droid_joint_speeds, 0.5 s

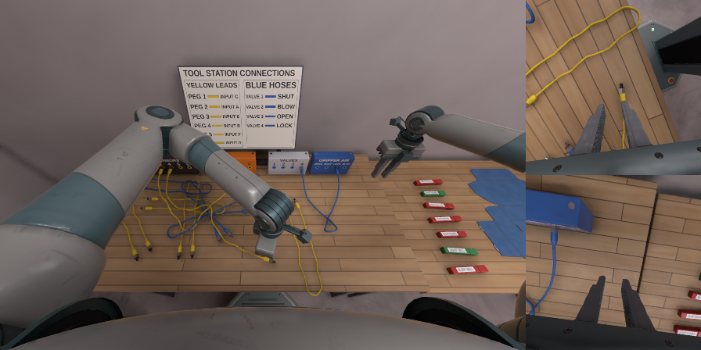R joints 76 64 -89 94 83 -79 30, 585 -477 116, 0 1 -100, -1 -100 -1, 30. L joints 80 6 -110 132 68 -82 23, 311 -23 89, 0 1 -100, -96 28 0, 30. Torso joints 833. Base. Head 0 52. Camera 131 -5 701, 61 0 -79, 0 -100 0

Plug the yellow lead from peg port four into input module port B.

[0.00, 0.00, 0.00, 0.00, 0.00, 0.00, 0.00, 0.76, 0.00, -0.02, 0.00, -0.01, 0.01, 0.00, 0.00, 0.76, 0.000, 0.000, 0.000, 0.000, 0.00, 0.00]
